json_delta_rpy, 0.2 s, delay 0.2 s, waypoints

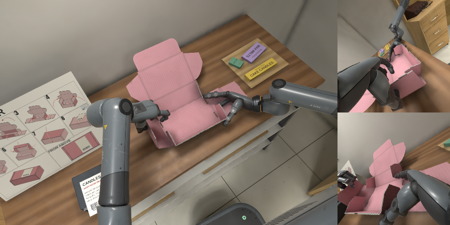R 507 -96 36, -6 96 -28, 99 3 -11, 96, tips 18 -16 121, 30 118 118, 6 137 115, -12 38 105. L 538 140 101, 2 -11 -99, -11 99 -11, 29, tips 17 -15 108, 27 -77 109, 6 -44 75, -13 -40 66. Base. Camera 158 201 858, 46 -15 -88, -43 -90 -7

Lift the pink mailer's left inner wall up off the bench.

{"right": {"position": {"x": -1.8, "y": 1.5, "z": -5.9}, "rotation": {"roll": 0.4, "pitch": 0.5, "yaw": 0.1}, "thumb": {"thumb_x": 0.8, "thumb_y": 2.3, "thumb_z": 0.9}, "index": {"index_x": -0.4, "index_y": -0.1, "index_z": 0.0}, "middle": {"middle_x": 0.0, "middle_y": -0.1, "middle_z": 0.1}, "ring": {"ring_x": 0.0, "ring_y": 1.8, "ring_z": 1.3}}, "left": {"position": {"x": 4.2, "y": -35.2, "z": 10.9}, "rotation": {"roll": -0.1, "pitch": 0.1, "yaw": -0.1}, "grip": 0.29, "thumb": {"thumb_x": -0.2, "thumb_y": -0.9, "thumb_z": -0.1}, "index": {"index_x": -0.1, "index_y": 0.5, "index_z": -0.1}, "middle": {"middle_x": 0.0, "middle_y": 0.0, "middle_z": -0.6}, "ring": {"ring_x": -0.2, "ring_y": 0.0, "ring_z": -0.8}}}
